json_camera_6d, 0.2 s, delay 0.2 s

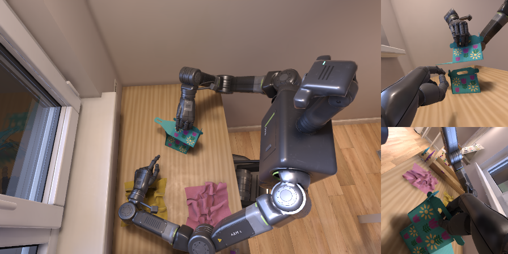R -16 -8 952, -16 54 83, 1 84 -54, 0, tips 18 46 124, 21 61 127, 4 53 125, -12 52 120, -27 83 109. L -153 195 972, 40 -19 90, 7 98 18, 0, tips 33 -78 94, 29 -110 121, 5 -40 64, -10 -38 58, -22 -38 55. Base. Camera 1861, 3 -44 -90
{"right": {"position": [-0.016, -0.008, 0.952], "rotation": [0.986, 0.082, 0.142, 0.009, 0.839, -0.544], "gripper": 0.000, "thumb": [0.018, 0.046, 0.124], "index": [0.021, 0.061, 0.127], "middle": [0.004, 0.053, 0.125], "ring": [-0.012, 0.052, 0.120], "little": [-0.027, 0.083, 0.109]}, "left": {"position": [-0.153, 0.195, 0.972], "rotation": [0.914, 0.011, -0.405, 0.068, 0.981, 0.180], "gripper": 0.000, "thumb": [0.033, -0.078, 0.094], "index": [0.029, -0.110, 0.121], "middle": [0.005, -0.040, 0.064], "ring": [-0.010, -0.038, 0.058], "little": [-0.022, -0.038, 0.055]}, "base": [0.000, 0.000, 0.000]}

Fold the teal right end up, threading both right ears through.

{"right": {"position": [0.030, 0.046, 0.926], "rotation": [0.934, -0.181, 0.307, 0.322, 0.797, -0.511], "gripper": 0.000, "thumb": [0.016, 0.065, 0.115], "index": [0.021, 0.051, 0.124], "middle": [0.006, 0.043, 0.118], "ring": [-0.013, 0.052, 0.120], "little": [-0.027, 0.083, 0.109]}, "left": {"position": [-0.128, 0.187, 0.984], "rotation": [0.854, 0.045, -0.518, 0.056, 0.982, 0.179], "gripper": 0.000, "thumb": [0.033, -0.078, 0.094], "index": [0.029, -0.111, 0.122], "middle": [0.005, -0.040, 0.064], "ring": [-0.010, -0.038, 0.058], "little": [-0.022, -0.038, 0.055]}, "base": [0.000, 0.000, 0.000]}
